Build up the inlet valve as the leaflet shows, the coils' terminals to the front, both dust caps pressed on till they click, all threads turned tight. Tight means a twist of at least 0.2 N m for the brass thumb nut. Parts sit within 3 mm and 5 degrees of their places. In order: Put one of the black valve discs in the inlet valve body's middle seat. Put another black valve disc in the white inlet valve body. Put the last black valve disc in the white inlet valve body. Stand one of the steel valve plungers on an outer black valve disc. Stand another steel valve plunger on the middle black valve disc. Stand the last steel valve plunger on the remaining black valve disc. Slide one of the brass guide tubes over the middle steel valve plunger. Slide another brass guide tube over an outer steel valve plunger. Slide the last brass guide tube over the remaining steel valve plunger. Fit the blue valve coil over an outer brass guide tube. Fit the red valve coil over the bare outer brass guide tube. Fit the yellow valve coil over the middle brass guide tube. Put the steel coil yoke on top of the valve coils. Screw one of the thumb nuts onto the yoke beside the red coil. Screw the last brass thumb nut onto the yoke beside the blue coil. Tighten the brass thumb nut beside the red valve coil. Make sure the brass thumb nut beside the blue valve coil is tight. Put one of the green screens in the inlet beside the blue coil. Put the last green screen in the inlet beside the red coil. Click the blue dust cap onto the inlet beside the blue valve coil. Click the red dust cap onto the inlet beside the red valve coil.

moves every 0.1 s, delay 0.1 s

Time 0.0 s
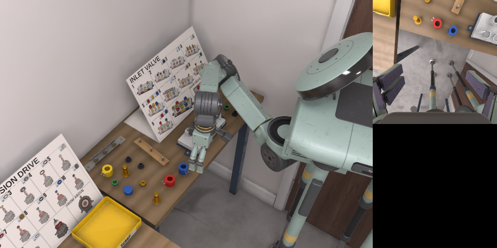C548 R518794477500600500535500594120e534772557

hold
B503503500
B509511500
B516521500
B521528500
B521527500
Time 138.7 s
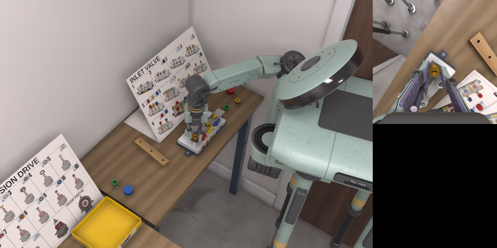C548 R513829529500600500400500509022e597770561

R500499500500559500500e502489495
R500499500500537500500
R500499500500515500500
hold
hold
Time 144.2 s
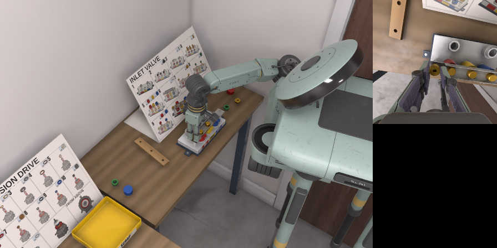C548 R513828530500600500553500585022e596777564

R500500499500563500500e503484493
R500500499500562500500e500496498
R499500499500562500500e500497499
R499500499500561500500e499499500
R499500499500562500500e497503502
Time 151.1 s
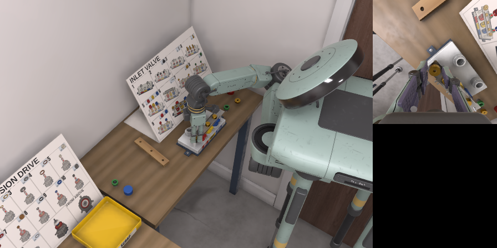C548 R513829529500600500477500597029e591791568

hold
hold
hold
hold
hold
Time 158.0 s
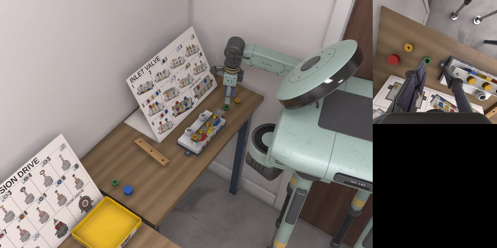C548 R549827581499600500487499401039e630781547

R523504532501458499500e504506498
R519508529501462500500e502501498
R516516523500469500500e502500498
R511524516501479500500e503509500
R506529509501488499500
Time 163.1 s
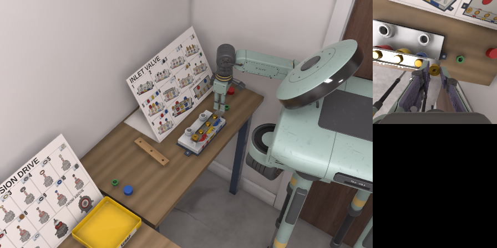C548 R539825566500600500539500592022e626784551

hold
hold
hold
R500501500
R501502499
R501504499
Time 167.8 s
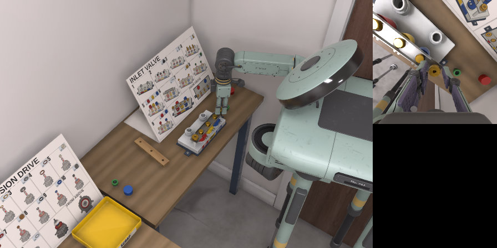C548 R539829566500600500492500600031e626769545

R500499500500475500500
R500499500500452500500
R500500500499441500500e500526511
R500500500500438500500
R500500500500437500500
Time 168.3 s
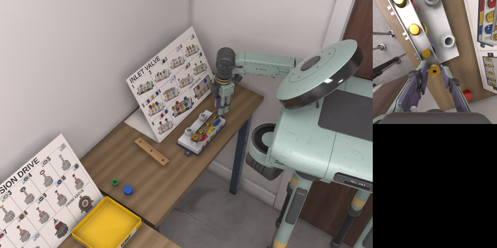C548 R539828566500600500440500580031e627775547

R500500500500437500500e499510504
R500501500500438500500
R500500500501439500500e500497499
R500500499500437500500
R500500500500437499500e500494499
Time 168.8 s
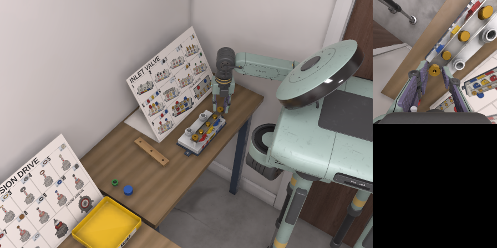C548 R539828566499600500402499481031e627782550

R500501500500438500500e500500500
R500500500500439500500e502499499
R500500500500437500500e500503501
R500500500500436500500e501498499
R500500500500437500500e500500500
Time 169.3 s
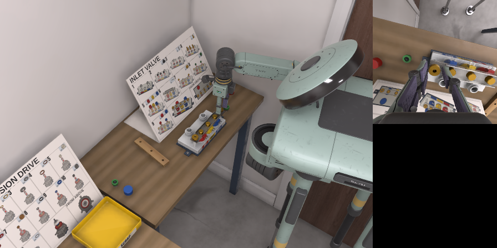C548 R539828566500600500474500404031e626782550

R501500500500438500500e500498499
R500500500500437500500e500501500
R500500500500437500500e501498499
R500500500500438500500e500500500
R500500500500438500500e500503501
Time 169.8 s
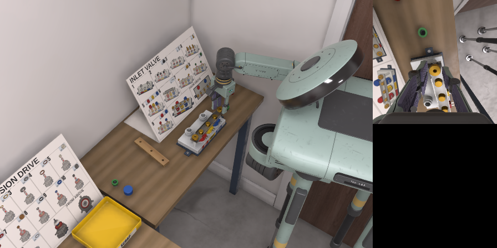C548 R539828566500600500576500435031e627782550

R500500500500436500500e499502501
R500500500500436500500e500500500
R500500500500437500500e501498499
R500500500500437500500
R500500501500437500500e498517506
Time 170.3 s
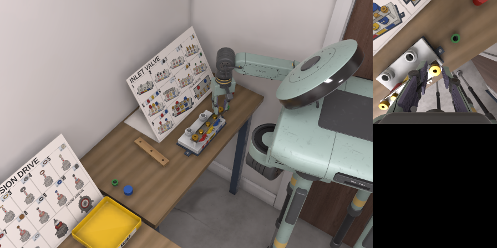C548 R539828566500600500592500539031e627782550

R500500501500441500479
R500500500500464500500
R500500499500485500500
hold
hold
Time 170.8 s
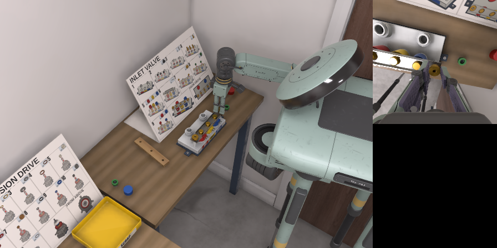C548 R539828567500600500538501592023e626789552

hold
R499500500500500500500
hold
R499500499500504500500
R499500499500525500500
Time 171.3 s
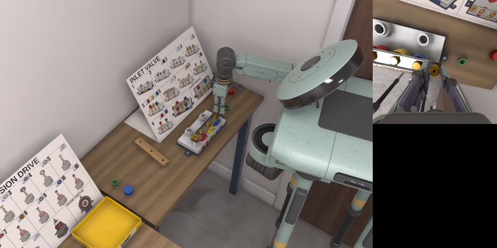C548 R539828567500600500538500593022e626789552

R500500499500548500500
R500500499500561500500e502476492
R499500499500563500500
R499500499500564500500e501471490
R499500499500563500500
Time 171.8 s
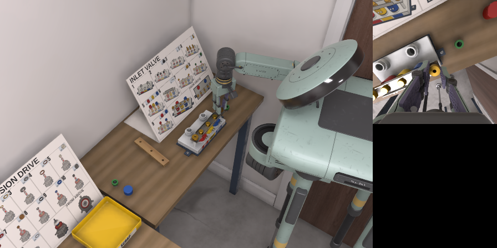C548 R539828566500600500592500540022e627781549

R499500500500563500500
R499500500500563500500e499487495
R499500500500564500500e499490496
R499500500500563500500e499499500
R499500500500564500500e499496499
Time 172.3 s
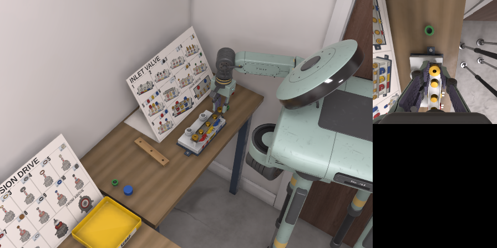C548 R539828566500600500576500435022e627771546

R499500500500564500500e500502501
R499500500500563500500e500501501
R499499500500562501500e500502501
R499499500500562500500e499498500
R499499500500564500500e500497499
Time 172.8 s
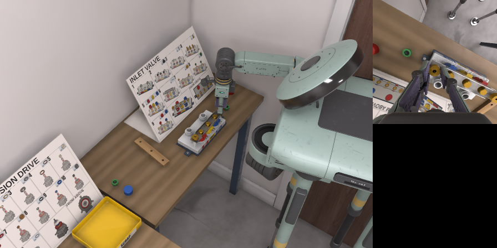C548 R539829566500600500475500403022e627771546

R500499500500563500500e500501500
R500499500500562500500e500498499
R500499500500563500500e500502501
R500499500501562500500e500500500
R500499500500562500500e500502501
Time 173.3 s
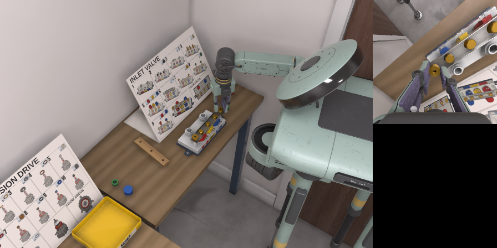C548 R539829566500600500402500481022e627771546

R500499500500564500500e500498499
R500499500500562500500e500498499
R500499500500563500500e500495498
R500499500500562500500e500497499
R500499500500558500500e500498499
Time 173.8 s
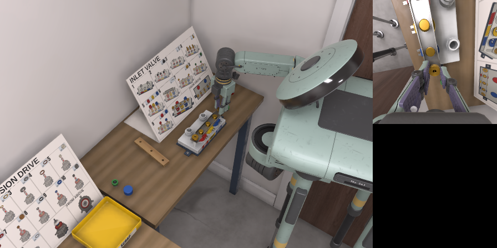C548 R539829566500600500440500580022e627770545

R500499499500538500500e500501500
R500499499500515500500
hold
hold
R500499499500500500510
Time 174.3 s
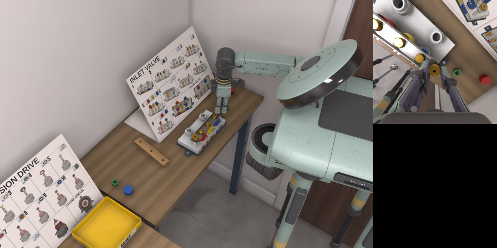C548 R539829567500600500492500600022e627770545

R500499499500500500509
hold
hold
R500500501500495500500
R500500500500475500500
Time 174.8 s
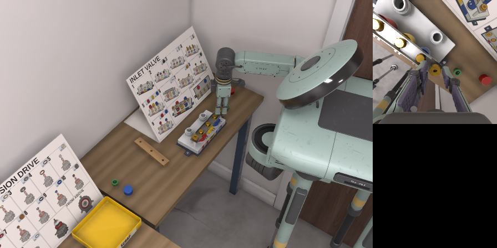C548 R539828566500600500491500600031e627770545

R500500500500452500500
R499501500500440500500
R500500501500438500500e499527511
R500500500500438500500
R500500500500437500500e499508503
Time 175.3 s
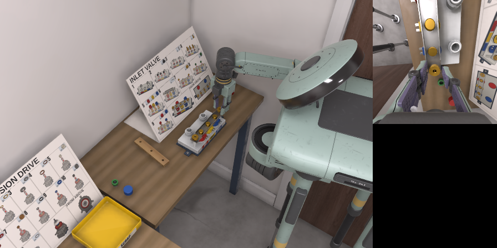C548 R539828566500600500417500556031e627779549

R500501499500436500500e498501501
R500500500501437500500e500495498
R500500500500438500500e499501501
R500500500500439500500e500497499
R500500500500439500500
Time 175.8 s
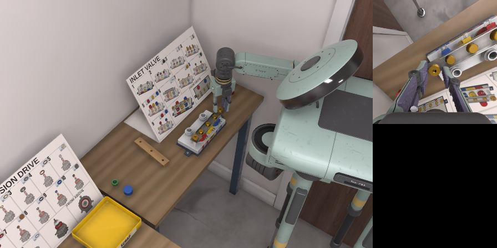C548 R539828566500600500414500449031e626782550

R501500500500438500500e501499499
R500500500500438500500e500503501
R500500500500438500500e502496498
R500500500500438500500e500500500
R500500500500437500500e502496498
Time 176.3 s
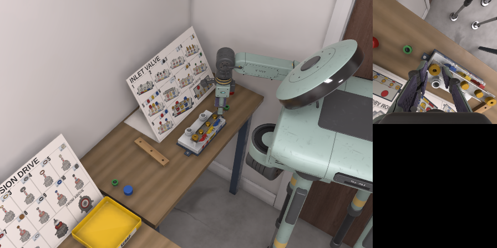C548 R539829566500600500506500400031e626782550

R500500500500436500500e500503501
R500500500500437500500e500497499
R500500500500437500500e500503501
R500500500500437500500e500500500
R500500500500436500500e500503501
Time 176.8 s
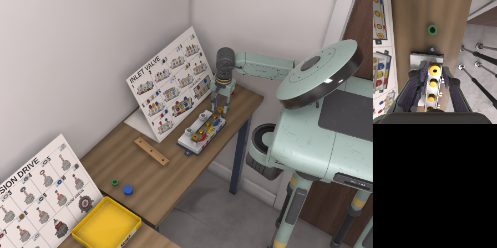C548 R539828566500600500593500462031e627782550

R500500500500437500500e500497499
R500500500500438500500e500500500
R500500500500438500500
R500500500500437500500
R500500501500442500479e497520507
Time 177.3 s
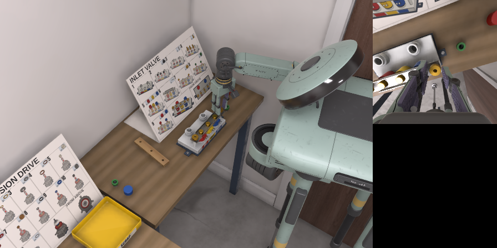C548 R539828566500600500574500567031e626784551

R500500500500463500500
R500500500500484500500
R500500500
hold
hold
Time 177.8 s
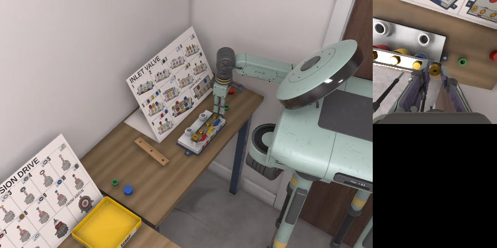C548 R539828566500600499537501593023e626789552

hold
hold
R500500500500505500500
R500500500500525500500
R500500500500547500500
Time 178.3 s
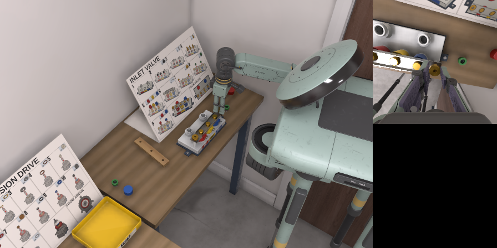C548 R539828566500600500543501590022e626789552

R500500500500559500500e503476492
R500500500500563500500
R500500500500563500500
R500500500500564500500
R500500499500562500500e499473489
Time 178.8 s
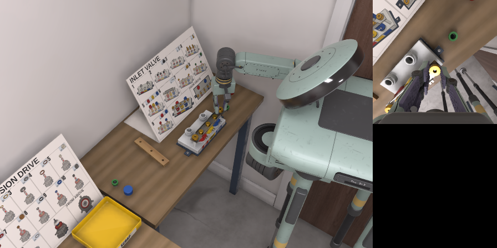C548 R539828566500600500600500506022e627779549

R500500499500562500500e499483493
R500500499500563500500e499490496
R499500499500562500500e499498500
R499500499500562500500e499496499
R499500500499563500500e498502502
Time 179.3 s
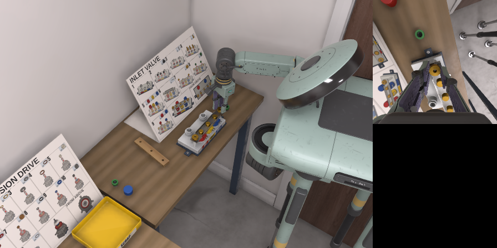C548 R539829566500600500550500413022e627771546

R499500500499562500500e500501501
R499499500500562500500e500504502
R499499500500562500500e500497499
R499499500500563500500e500499500
R499499500500564500500e499500501
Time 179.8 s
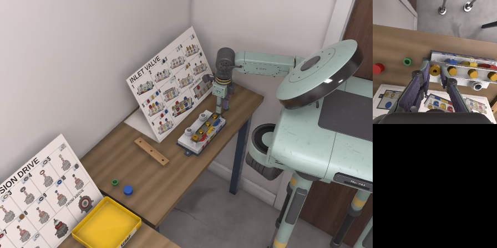C548 R539829566500600500444500417022e627771546

R499499500500563500500e501500500
R499499500500563500500e499503502
R499499500500563500500e501498499
R499499500501562500500e500500500
R499499500501564500500e500496498
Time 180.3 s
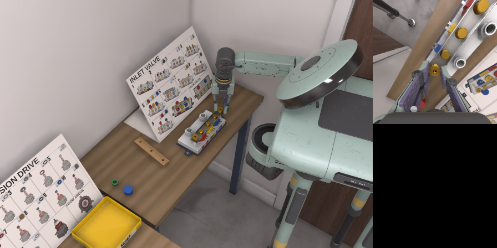C548 R539829566500600500401500514022e627771546

R499499500500563500500e500502501
R499499500500563500500e500496499
R500499500500563500500e500500500
R500499500500558500500e500495498
R500499500500537500500
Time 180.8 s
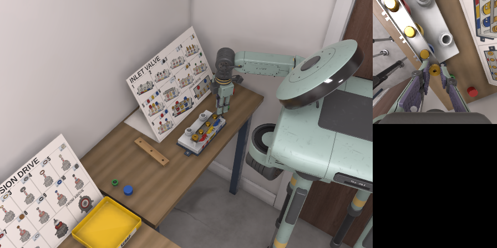C548 R539829566500600500469500595022e627770545

R500499500500515500500
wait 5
R500498500
hold
hold
R500498500500500500510
R500498500500500500508
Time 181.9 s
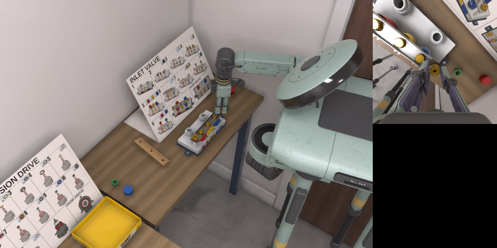C548 R539829566500600500492500600022e626768545

hold
hold
R500501500500486500500
R500501500500463500500
R500500500500445500500
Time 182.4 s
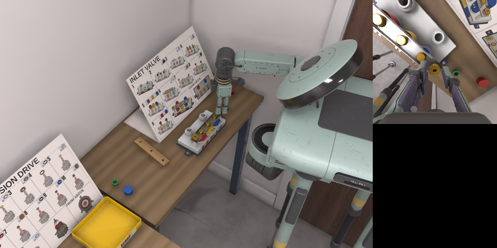C548 R539828566500600500478500597030e627769545

R500500500500439500500e501528511
R500500500500437500500
R500501499500438500500
R500500500500438500500e499507503
R500500500500438500500e499502501
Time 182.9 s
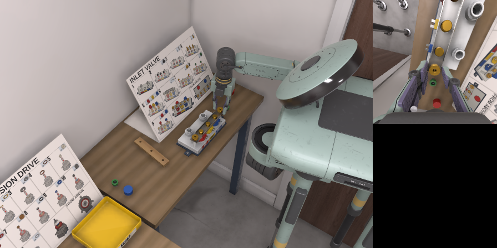C548 R539828566500600500403500526030e627782550

R500500500500437500500e500497499
R500501499500437500500e501502500
R500500500500437500500e500496499
R500500500500437500500e500502501
R500500500500438500500e500497499
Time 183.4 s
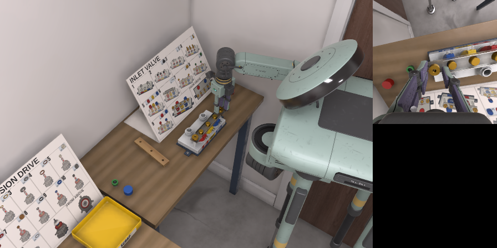C548 R539828566500600500435500424030e627782550

R500500500500438500500e501502500
R500500500500437500500e500497499
R500500500500437500500
R501500500500437500500e501499499
R500500500500436500500e501502500
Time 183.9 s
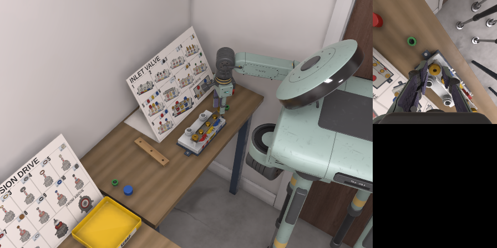C548 R539828566500600500539500408030e626782550

R500499500500437500500e501495498
R499500500500437500500e500502501
R500500500500438500500e501497499
R500500500500438500500e500502501
R501500500500438500500e502497498
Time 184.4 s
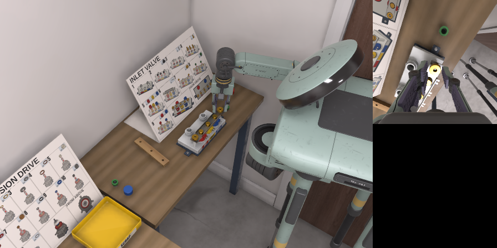C548 R539828566500600500600500495030e627782550

R500500500500437500500e501502500
R500500500500438500500
R499500500500438500500
R500500501500452500500e497516506
R500500500500475500500
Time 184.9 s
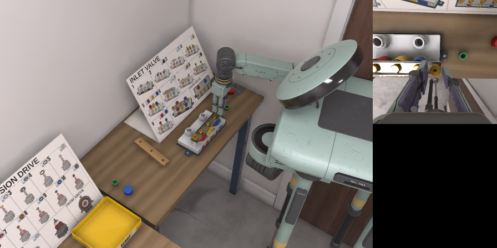C548 R539828566500600500549501587030e626787551

R500500500
hold
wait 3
R500501500
hold
hold
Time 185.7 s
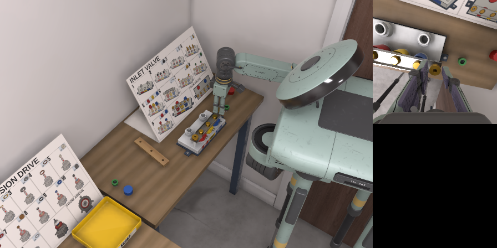C548 R539828566500600500538500593030e626788552

hold
hold
R500501500501500500479
hold
hold
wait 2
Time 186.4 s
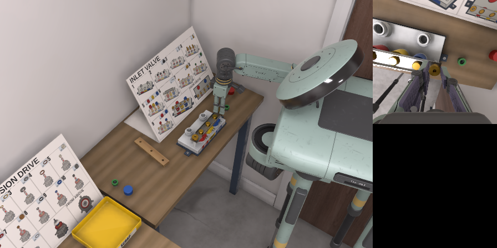C548 R539829566500600501538500593023e626788552

hold
hold
hold
R499500500499504500500
R499500500499525500500
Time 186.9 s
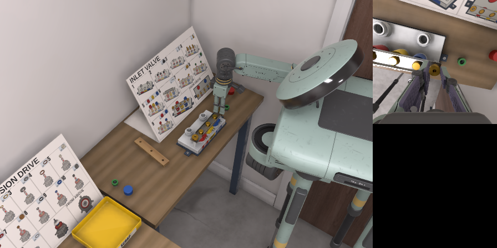C548 R539829566500600501538499593022e626788552

R500500500499548500500
R500500500500560500500
R499500500500562500500e503475491
R499500500500563501500
R499500500500563501500
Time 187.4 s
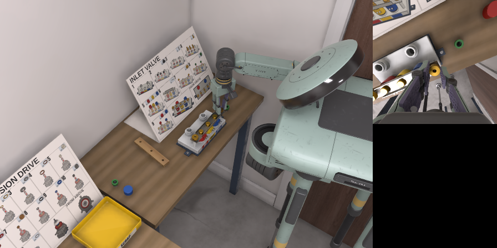C548 R539829566501600500592500539022e627780549

R499500500500563500500
R499500500500563500500e499486495
R499500500501563500500e500488495
R499500500501562500500e500498499
R499500500501564500500e500498499
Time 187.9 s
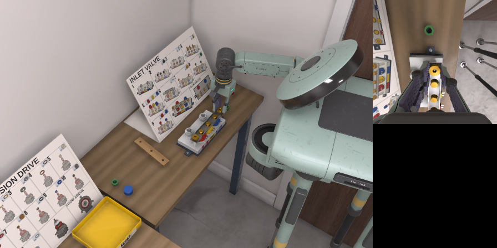C548 R539829566500600500576499435022e627771546

R499500500500564501500e501503501
R499500500501563501500e501503501
R499500501501563500500e501500500
R499500501501562500500e500498499
R500500501501563500500e500498499
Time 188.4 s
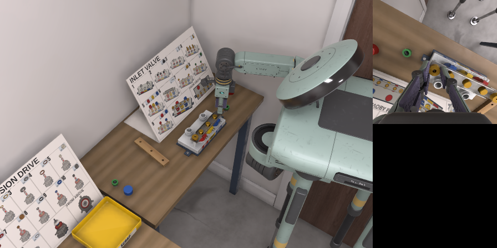C548 R539829566500600500474500403022e627771546

R500500501501563500500e500502501
R500500500501562500500e500498499
R500499500501562500500e500502501
R500499500500562500500e500496498
R500499500500562500500e499499500
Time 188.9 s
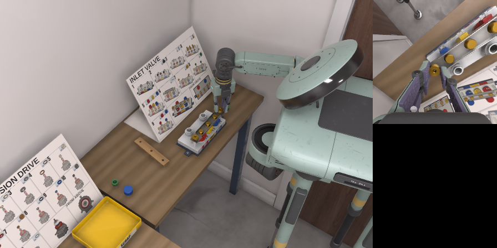C548 R539829566500600500402500481022e627771546

R500499500500563500500e499499500
R500499500500564500500e500502501
R500499500500563500500e499496499
R500499500500563500500e500498499
R500499500500558500500
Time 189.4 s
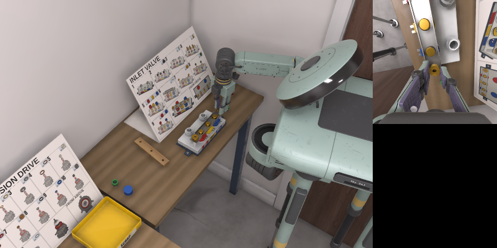C548 R539829567500600500440500580022e627771546

R500499500500538500500
R500499499500516500500
hold
hold
R500499500500500500510
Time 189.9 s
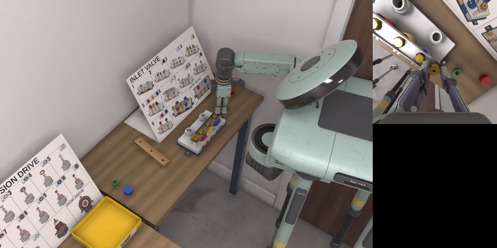C548 R539829567500600500492500600022e626767544

R500499500500500500508
hold
hold
R500500500500496500500e501506503
R500499500500476500500
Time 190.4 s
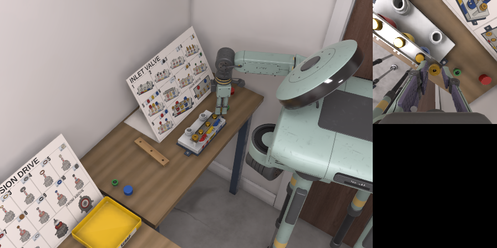C548 R539829566500600500492500600030e626767544

R499499500500454500500
R499499500500443500500
R500500500500441500500
R500500500500440500500
R500500499500440500500
